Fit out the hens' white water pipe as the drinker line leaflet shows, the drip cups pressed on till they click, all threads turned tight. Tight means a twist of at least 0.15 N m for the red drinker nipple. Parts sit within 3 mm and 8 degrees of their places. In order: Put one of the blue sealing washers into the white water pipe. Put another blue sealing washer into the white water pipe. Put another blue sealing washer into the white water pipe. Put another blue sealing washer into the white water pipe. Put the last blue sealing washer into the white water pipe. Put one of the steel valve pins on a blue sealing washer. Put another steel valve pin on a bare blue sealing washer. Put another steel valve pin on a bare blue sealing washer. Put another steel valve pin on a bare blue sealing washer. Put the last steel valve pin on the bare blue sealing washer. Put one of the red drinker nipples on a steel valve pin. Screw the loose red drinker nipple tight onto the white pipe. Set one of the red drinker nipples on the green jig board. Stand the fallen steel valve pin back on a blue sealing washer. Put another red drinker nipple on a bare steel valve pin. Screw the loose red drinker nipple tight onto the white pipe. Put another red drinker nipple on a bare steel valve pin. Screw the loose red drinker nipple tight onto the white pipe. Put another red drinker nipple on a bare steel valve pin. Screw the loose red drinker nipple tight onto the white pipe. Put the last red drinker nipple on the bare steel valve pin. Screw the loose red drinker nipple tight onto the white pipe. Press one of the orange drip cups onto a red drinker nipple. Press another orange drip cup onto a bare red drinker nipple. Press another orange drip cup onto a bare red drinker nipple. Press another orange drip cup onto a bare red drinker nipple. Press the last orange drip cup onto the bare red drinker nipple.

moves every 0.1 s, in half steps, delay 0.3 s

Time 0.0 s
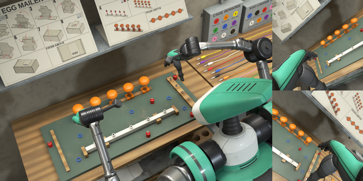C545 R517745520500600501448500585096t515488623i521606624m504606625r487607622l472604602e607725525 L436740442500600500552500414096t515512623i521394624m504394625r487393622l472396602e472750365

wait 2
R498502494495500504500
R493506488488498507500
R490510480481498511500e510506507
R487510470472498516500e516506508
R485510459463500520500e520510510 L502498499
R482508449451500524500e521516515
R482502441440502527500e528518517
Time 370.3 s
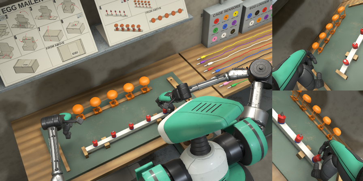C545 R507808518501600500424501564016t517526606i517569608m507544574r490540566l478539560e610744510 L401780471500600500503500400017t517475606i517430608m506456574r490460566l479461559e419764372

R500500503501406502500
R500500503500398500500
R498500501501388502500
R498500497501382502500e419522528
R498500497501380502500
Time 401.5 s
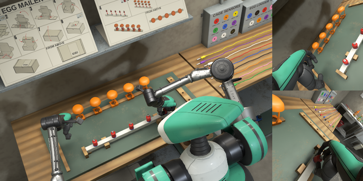C545 R507810518500600500575500566007t511532606i519563608m506545562r490542556l478542551e567734506 L401780471500600500503500400030t518482615i517420619m506456588r490460566l479461559e419764372

Lt498505499m502483500
hold
Rt510521488i503479487 Lt500495501i500503501m500503500
Rt504508497i501492497 Lt500489501i500509501m500511500
Rt500499500i500501500 Lt500488501i500511501m500511500
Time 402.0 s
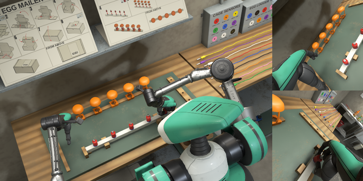C545 R507810518500600500575500566007t512532606i519563608m506545562r490543556l478542551e567734506 L401780471500600500503500400096t515511623i524394624m506396626r490460566l479461559e419764372

Rt500498500 Lt500488500i500511500m500511500
Rt500498500i500502500 Lt500496500i500510500m500505500
Rt500497500i500503500 Lt500495500i500504500m500505500
Rt500494500i499506500m500500502r500499501l500499501 Li500504500m500504500
Rt502494500m500499506r500499502 Lt500488500m500505499r500500499
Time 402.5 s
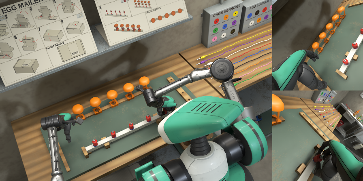C545 R507810518500600500575500566009t512530606i519564608m506545562r490543556l478542551e567734506 L401780471500600500503500400074t515497625i524408626m506408626r490460566l479461559e419764372

Rt504497500i498503499m500499508r500498506l501498505 Lt500499500i500501500m500502500r499500500
Rm500499507r500499504l501499503 Lt500491500i500504500m500505500r500500499
Rt503500500m500501505l501499505 L502500503t500504500i500501500m500499501r500500501
Rm500500504r500500502l500499504 L515500516500498500500m500499500
Rt501500500m500501505 L529502533500496500500i500498500
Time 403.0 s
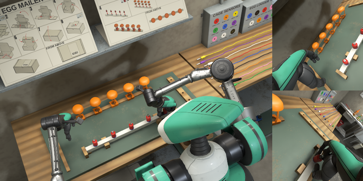C545 R507810518500600500575500566018t515524607i518570608m506543569r490541560l478540554e567734506 L401780471500600500503500400062t515490625i524413626m506414625r490460566l479461559e419764372

R500500500m500500505r500500502 L547504557501494502500
Rm500500505r500500502l501500501 L562506576501492502500
Rm500500503r500500502 L571506586500490500500
R500498500r500500502 L574506587500488500500
R500480500r500500502 L573506585500488500500
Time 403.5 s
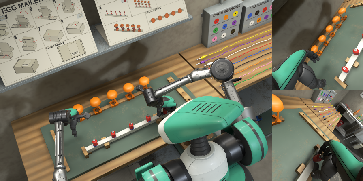C545 R507810517500600500575500566018t517524607i517570608m506544575r490541563l478539559e567734506 L408781479500600500506500400064t515493625i524413626m506414625r490460566l479461559e418761375

R504458502500498500500m500500501 L573506585501488502500
R524438515500488500500m500500498 L573506585503488500500e513460578
R546432528500476500500m500500497 L575506584503486500500e519460583
R569440546501458502500 L573504585503486500500e527460587
R583454555501442502500e638494498 L576504586502488499500e532464591
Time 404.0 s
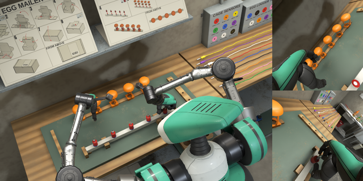C545 R507805518500600500575500567018t517524607i517570608m506544577r490540566l479539559e568732505 L427783501500600499517499401065t515493625i524413626m506414625r490460566l479461559e418752393

R591468559500430500500e658526502 L574508587500488500500
R591468559500424500500e667568503 L573508585501486502500
R592472561503422500500e667596493 L573508585501486502500
R594472563503420500500e655610475 L573508585503486500500
R594470563503420500500 L575504584503488500500
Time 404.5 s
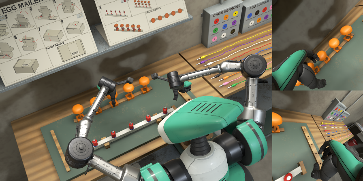C545 R526792531500600499537501593018t517524607i517570608m506544574r490540566l479539559e598731505 L445785524500600499528499404065t515493625i524413626m506413625r490460566l479461559e425742416

R595472561502420499500 L572510581500488500500
R594470563503420500500 L572506584502488499500
R594472563503422500500 L572510584502488499500e591516582
R594474560503428500500 L572512584503490500500e602520577
R590476558503434500500 L567510580501492502500e606538573
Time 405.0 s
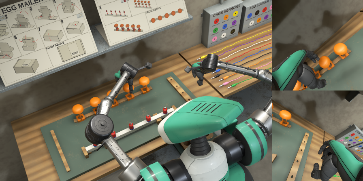C545 R550784547500600499467501595018t517524607i517570608m506544574r490540566l479539559e635756498 L464787545500600499539499408065t515493625i524413626m506413625r490460566l479461559e442740440

R572490546503450500500 L552514561501494502500e587550557
R549500533503466500500 L534518539500494500500e561544535
R524504515502482499500 L513514518
hold
R499496498
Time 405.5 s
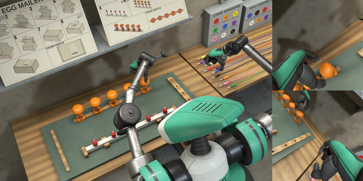C545 R571780561499600500423500563018t517524607i517570608m506544574r490540566l479539559e644765491 L481790564500600499546499411065t515493625i524413626m506413625r490460566l479461559e467748460

hold
hold
hold
L498500501
L498500501
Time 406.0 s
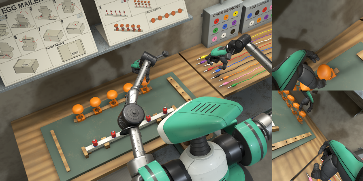C545 R573780562500600500420500559018t517524607i517570608m506544574r490540566l479539559e643766491 L482791566500600499547500412065t515493625i524413626m506413625r490460566l479461559e470751462

hold
hold
hold
L504518495
L506534491500502500500e475514496
L504538492e474524499
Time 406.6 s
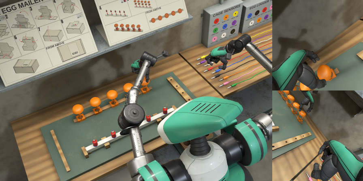C545 R573780562500600500420500559018t517524607i517570608m506544574r490540566l479539559e643766491 L481792566500600499547500412065t515493625i524413626m506413625r490460566l479461559e471751462

L500524497e484522499
L502516499e495516504
Le499500498
L500500500
hold
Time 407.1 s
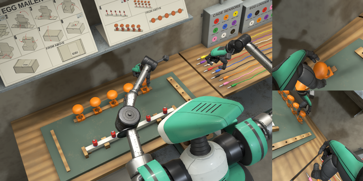C545 R573780562500600500420500559018t517524607i517570608m506544574r490540566l479539559e644765491 L482798565500600499546499411065t515493625i524413626m506413625r490460566l479461559e466755462

Lt500498500i500502500m500503500
Lt500496500i500504500m500505500
Lt500496500m500505500
Lt500496500i500504500m500505500
Lt500496500i500505500m500505500
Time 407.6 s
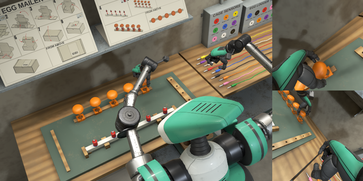C545 R573780562500600500420500559018t517524607i517570608m506544574r490540566l479539559e644765491 L482799565500600499546499411064t515493625i524413626m506414625r490460566l479461559e467755462

Lt500496500m500505500
Lt500501500i500505500m500500499
Li500505500m500499500
Li500505500
Lt500492499i500503499m500504499r500500499
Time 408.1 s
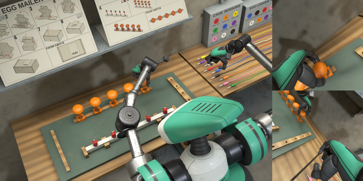C545 R573780562500600500420500559018t517524607i517570608m506544574r490540566l479539559e644765491 L482799565500600499546499411053t515488625i524420626m506420626r490460566l479461559e467755462

Lt501478497i499508499m500511498r500500497l500500498
Lt502466493i499514497m500516496l501500497
L500496500t503465492i498516497m500516496r500500497
L500482500t503465491i498519496m499518495r500500497l501499498
L502464493i498519496m499519495r500500497l501500498e498494497
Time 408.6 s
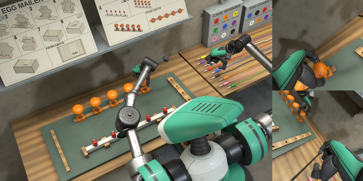C545 R573780562500600500420500559018t517524607i517570608m506544574r490540566l479539559e644765491 L482799565500600499546499411050t515487624i524423625m506422625r490460565l478461559e467755462

L511444472r500500497l500500498e478482487
L522436446m500517495r500500497l500500498
L531438425
L538452410500500500500t502466490r500499497l500499498
L540462403e450464460
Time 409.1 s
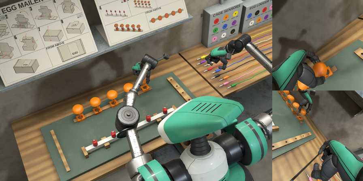C545 R573780563500600500420500559018t517524607i517570608m506544574r490540566l479539559e644765491 L483793563500600499546499411044t516484625i524426625m506424625r490460561l479460555e465753461

L542468402e459462458
L543470401r500499499l500499499
L542470399499498498500
L542474399
L540482406r499499499l500500499e484466465
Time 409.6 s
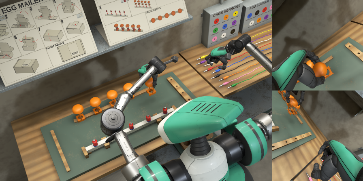C545 R573781562500600500420500559018t517524607i517570608m506544574r490540566l479539559e643765491 L493781541500600500546501411044t516484624i524426625m506424625r490459557l479459552e452744451

L531502427e493470473
L520516453498500501500
L511518477
Lt501474494i499514497m499513496r500499499
Lt500476495i499512498m499512497
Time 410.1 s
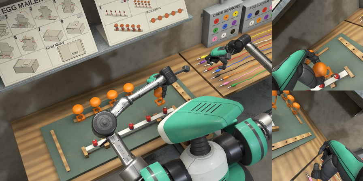C545 R573780562500600500420500559018t517524607i517570608m506544574r490540566l479539559e644765491 L502775518500600501547501412044t516484624i524426625m506424625r490458556l478458551e447736442

hold
Lm500512497
Lt502472493i498514497m500514496
Lt502468492i498516496m500515495
L500500497t503465491i498517496m500517495
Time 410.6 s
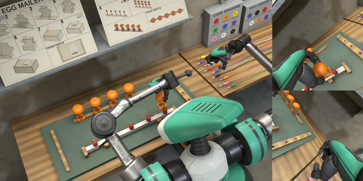C545 R573780562500600500420500559018t517524607i517570608m506544574r490540566l479539559e644765491 L504778515500600500547500412045t515485624i524425626m506424625r490457555l478458551e446736442

hold
hold
L500498500
hold
L506504505497500500500
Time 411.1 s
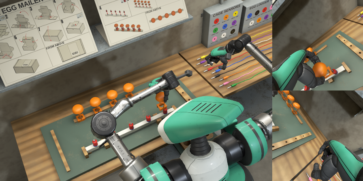C545 R573780562500600500420500559018t517524607i517570608m506544574r490540566l479539559e644765491 L504778515500600500547500412044t515484624i524426625m507424625r490457555l478458551e446736442

L516512515493500498500
L523526521490500497500
L519542519492500499500
L511550512494498499500
L504546505t503468492i498516496m499516495
L502536499t502475494i499512497m499513496
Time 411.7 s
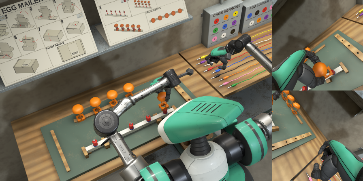C545 R573780562500600500420500559018t517524607i517570608m506544574r490540566l479539559e644765491 L506780517501600496547496412045t515485625i524426625m507424625r490457555l478458551e449737445

L499526498
L499522498t502471493i498514497m500514496
L499526498t502466492i498515497m500515496e498504501
L500524500t503462490i498517496m500517495
L500512500
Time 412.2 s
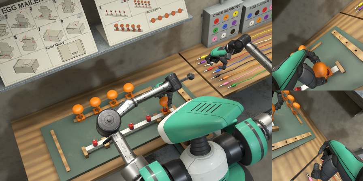C545 R573780562500600500420500559018t517524607i517570608m506544574r490540566l479539559e644765491 L508790518501600494548494412047t516487624i524425625m506424625r490457555l478458551e450742448

Lt505463490
hold
hold
L500510500
L500516500
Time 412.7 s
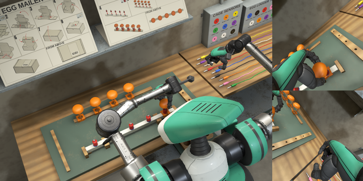C545 R573780562500600500420500559018t517524607i517570608m506544574r490540566l479539559e644765491 L508794518501600494547494412048t515487624i524425625m507423625r490457555l478458551e449742448

L500522500
L500528500
L500532500t503463490
L500534500
hold
L500530500
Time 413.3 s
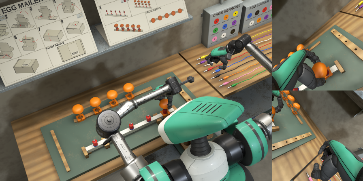C545 R573780562500600500420500559018t517524607i517570608m506544574r490540566l479539559e644765491 L508794518502600495548495412048t515488624i524426625m506424625r490457555l478458551e449743449

L500524500
L502514499
L502506499
L502498499
L502492499
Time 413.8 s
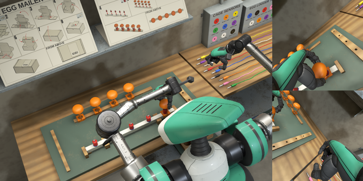C545 R573780562500600500420500559018t517524607i517570608m506544574r490540566l479539559e644765491 L508794518502600495548494412048t514488624i524426625m506424624r490457555l478458551e449743449

L502488499
L502488499
hold
hold
hold
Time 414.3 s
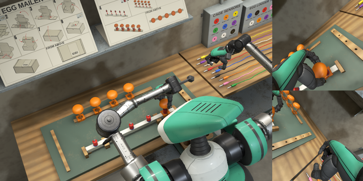C545 R573780563500600500420500559018t517524607i517570608m506544574r490540566l479539559e644765491 L508793518501600493548494412047t514487624i524426625m506424625r490457555l478458551e449743449

L500502500t503472495i498513498m499514497
L500508500t501490499i499505499m500505499
Lt500501500i500499500m500499500
Lt500501500
Lt500501500i500498500m500498500
L499496498t500501500i500498500m500498500
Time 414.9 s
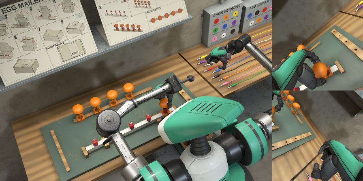C545 R573780562500600500420500559018t517524607i517570608m506544574r490540566l479539559e644765491 L508793518501600494548494412048t514488624i524425625m506423625r490457555l478458551e449743449

L499492498t500504500i500494500m500494500r500501501l500501501
L498484501t500507500i500489500m500490500r500503503
R500500500 L492468506t501505500m500492500r500501505l500501504e501484492
L482454513t501502500r500501504l501501504
L455460531r500500507l501501506
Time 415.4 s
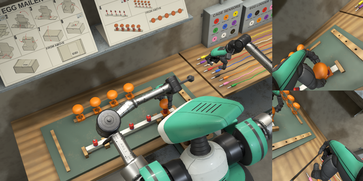C545 R573780562500600500420500559018t517524607i517570608m506544574r490540566l479539559e644765491 L508793518501600493548494412055t514491624i524421625m506419625r490457556l478459551e449743449

L433476550503502500500t500499500
L416494562r500500504l501501504
L415504563503500500500r500500502l500500502e484514495
L416508562504500502500
L418508564
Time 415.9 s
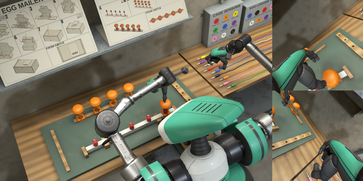C545 R573780562500600500420500559018t517524607i517570608m506544574r490540566l479539559e644765491 L500785525501600494547494412068t515495624i524412625m506412625r490460564l478461557e448741447

L418510564506500501500
L418512564506500501500l501500500
L418512561e504522512
L423514557504500502500e511516514
L443518544
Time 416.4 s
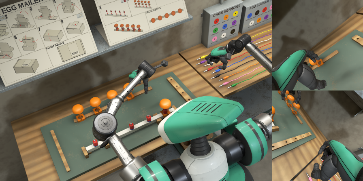C545 R573780562500600500420500559018t517524607i517570608m506544574r490540566l479539559e644765491 L478786541501600497547497412068t515495624i524412625m506412625r490460566l478461559e445747448

L466522528
L485514514503500500500
hold
hold
hold
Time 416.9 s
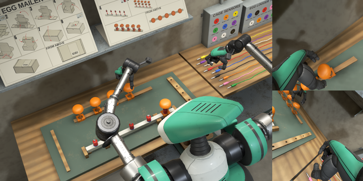C545 R573780563500600500420500559018t517524607i517570608m506544574r490540566l479539559e643766491 L461791554500600499547499412068t515495624i524412625m506412625r490460566l479461559e447752451

L506516495t500499500i500501500
L510534493t500498500m500502500
L507538492
L502526496m500501500
L500514500
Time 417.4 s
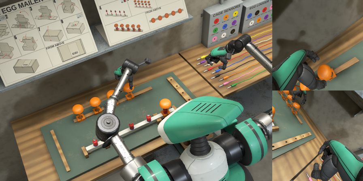C545 R573780563500600500420500559018t517524607i517570608m506544574r490540566l479539559e643765491 L461792555500600500547500412068t515495624i524412625m506412625r490460566l479461559e447752451

L500504500
hold
hold
hold
hold
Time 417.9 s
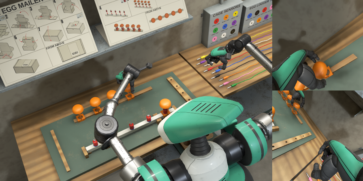C545 R573780563500600500420500559018t517524607i517570608m506544574r490540566l479539559e643765491 L462799554500600500547500412065t515493624i524413625m506413625r490460566l479461559e445755451

Lt500494500i500506500m500505500
hold
Li500505500m500505500
Lt500496500i500505500m500505500
Lt500496500i500505500m500505500
Lt500496500i500505500m500505500
Lt500499500i499500500m500501500
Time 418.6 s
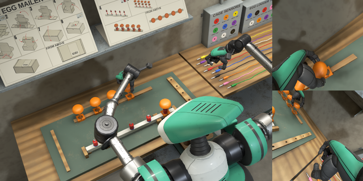C545 R573780563500600500420500559018t517524607i517570608m506544574r490540566l479539559e643765491 L462798554500600500547500412054t515488624i524419625m506418625r490460566l479461559e445755451

Lt501486499i499505500m500506499r500500499l500500499
Lt502473495i499512498m500512497r500500497l500500497
Lt503465491i499517497m499517495
L500490500r500500497
L500474500t502467490i498519496m499520494r500500497l501499498
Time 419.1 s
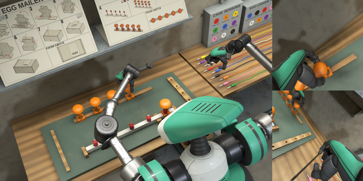C545 R573780563500600500420500559018t517524607i517570608m506544574r490540566l479539559e643765491 L462798554500600500547500412049t515485624i524422626m506421626r490460565l479461559e445755451

L506454485i498519496l501499498
L517438460r500500497l501499498
L527436433m500518495l500500498e470460460
L534446415t502467490r500499497l500500498e464460447
L537458405500500500500e464466447
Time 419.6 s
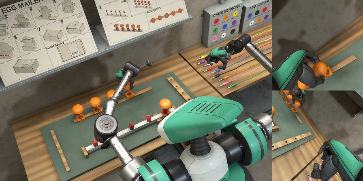C545 R573780563500600500420500559018t517524607i517570608m506544574r490540566l479539559e643765491 L463792552500600500547500412044t515482624i524424625m505423625r490460561l479460555e445753450

L540464403r500499498l500499498e464474445
L542468402e469478448
L541470400r500499498e476476451
L541472400e480476453
L541476400
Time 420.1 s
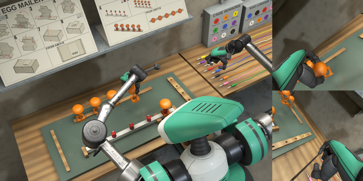C545 R573780562500600500420500559018t517524607i517570608m506544574r490540566l479539559e644765491 L472780530500600501547501412043t515482624i524424625m505423625r490459557l479459552e437744438

L536490414
L523510441
L513518468
L506512488499500498500
hold
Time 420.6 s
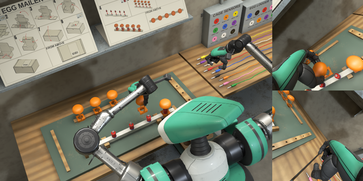C545 R573780562500600500420500559018t517524607i517570608m506544574r490540566l479539559e644765491 L481775506499600501547501412043t515482624i524424625m505423625r490458556l478459551e431739426

hold
hold
L512508509496500498500
L523518518495498496500
L526534518495498496500
L520546513495498496500e507508520
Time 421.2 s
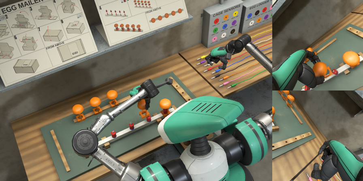C545 R573780563500600500420500559018t517524607i517570608m506544574r490540566l479539559e644765491 L483777504500600500547500412043t515482624i524424625m505423625r490458556l478459551e430740425

L509548506
L501542502
L500534500
L502528499
L502522499
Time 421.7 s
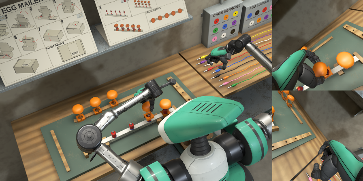C545 R573780563500600500420500559018t517524607i517570608m506544574r490540566l479539559e644765491 L487786507503600496548495412045t515483624i524424625m505423625r490458556l478459551e433742431

L499528498
L499520498
L499508498
hold
hold
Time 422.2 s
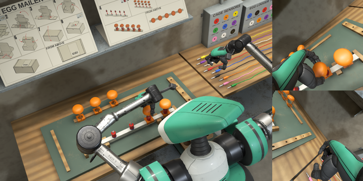C545 R573780562500600500420500559018t517524607i517570608m506544574r490540566l479539559e644765491 L487793507503600496548495412046t514484624i524424625m505422625r490458556l478459551e432745432

L500510500
L500516500
L502522499
L502530499
L500532500
L500534500
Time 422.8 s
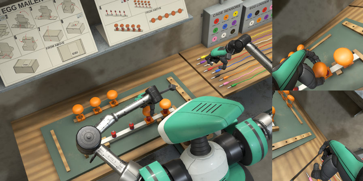C545 R573780562500600500420500559018t517524607i517570608m506544574r490540566l479539559e644765491 L487793507503600497548496412047t514485624i524424625m505423625r490458556l478459551e432745432

L499534498
L500532500
L500524500
L502516499e503496500
L502508499
